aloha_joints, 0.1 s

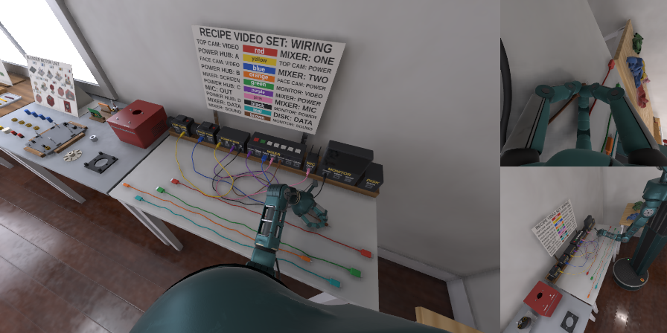R joints 35 14 92 -37 -76 141, 308 -385 18, -61 -60 -52, -79 43 43, 1, tips 0 -12 151, 1 0 146, -11 6 151. Torso joints 663. Base. Head -18 50. Camera 103 -23 704, 62 -20 -76, -30 -95 0
[0.604, 0.253, 1.609, -0.644, -1.325, 2.464, 0.01, 0.000, -0.012, 0.151, 0.001, 0.000, 0.146, -0.011, 0.006, 0.151, 0.663, 0.000, 0.000, 0.000, -0.308, 0.869]

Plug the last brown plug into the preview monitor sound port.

[0.604, 0.255, 1.638, -0.640, -1.348, 2.447, 0.00, 0.000, 0.000, 0.144, -0.004, -0.003, 0.143, 0.005, -0.002, 0.141, 0.663, 0.000, 0.000, 0.000, -0.308, 0.869]
